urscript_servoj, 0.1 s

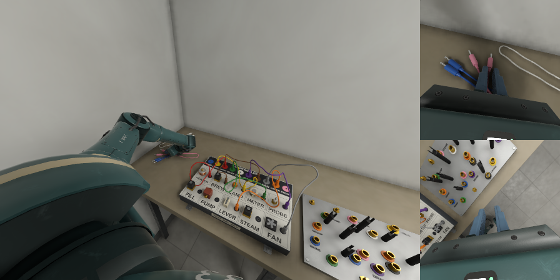R joints 115 61 -112 139 -97 83 -79, 350 -229 187, 24 -10 -97, -40 -92 -1, 22. L joints 79 57 -123 62 -129 76 128, 432 666 19, -15 80 -58, 98 18 0, 11. Torso joints 444. Base. Head 40 34. Camera 97 57 540, 63 53 -56, 64 -76 0
servoj([2.0011, 1.0591, -1.9533, 2.4259, -1.6982, 1.4554, -1.3783]) # right
rq_move(205) # right
servoj([1.3857, 0.9995, -2.1444, 1.0775, -2.2452, 1.3193, 2.2350]) # left
rq_move(229) # left
set_torso([0.444])
set_base([0.000, 0.000, 0.0000])
set_head([0.7004, 0.5996])

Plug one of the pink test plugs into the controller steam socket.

servoj([2.0003, 1.0586, -1.9540, 2.4263, -1.6992, 1.4549, -1.3775]) # right
servoj([1.3816, 0.9978, -2.1436, 1.0746, -2.2444, 1.3167, 2.2356]) # left
rq_move(203) # left
set_base([0.000, 0.000, 0.0002])
